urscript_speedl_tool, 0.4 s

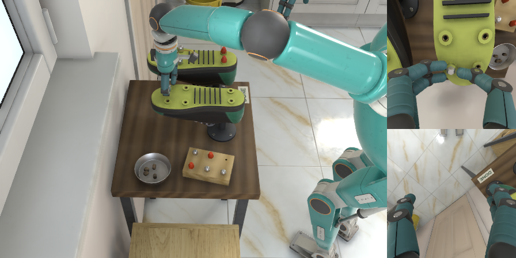R 313 711 1064, 0 100 0, -65 0 -76, 126, tips 0 -75 146, 12 74 147, -12 74 147. L -67 807 819, 0 100 0, -11 0 -99, 15, tips 0 17 130, 12 -15 130, -12 -15 131. Base. Camera 971, 0 77 64, 100 -1 0

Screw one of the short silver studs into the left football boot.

speedl(in_tool([0.000, 0.000, 0.000, 0.00, 0.00, 0.00]), a=5) # right
rq_move(0) # right
set_thumb([0.000, 0.000, 0.000]) # right
set_index([0.000, 0.000, 0.000]) # right
set_middle([0.000, 0.000, 0.000]) # right
speedl(in_tool([0.000, 0.000, 0.000, 0.00, 0.00, 0.06]), a=5) # left
rq_move(245) # left
set_thumb([0.000, -0.014, -0.003]) # left
set_index([0.000, 0.014, 0.000]) # left
set_middle([0.000, 0.016, -0.002]) # left
set_base([0.000, 0.000, 0.000])
